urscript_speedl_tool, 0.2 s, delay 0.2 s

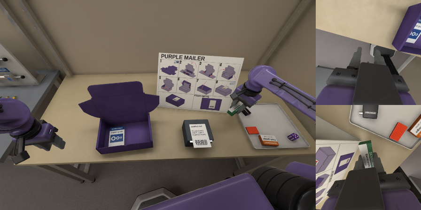R 393 544 402, 1 100 1, 56 0 -83, 29. L -392 500 194, 0 100 1, 99 0 14, 40. Base. Head -16 52. Camera 643, 0 79 62, 100 0 0

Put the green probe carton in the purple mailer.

speedl(in_tool([-0.214, -0.103, -0.017, 0.00, 0.00, -0.42]), a=5) # right
rq_move(254) # right
speedl(in_tool([0.000, 0.000, 0.000, 0.00, 0.00, 0.00]), a=5) # left
rq_move(146) # left
set_base([0.000, 0.000, 0.00])
set_head([0.00, 0.00])
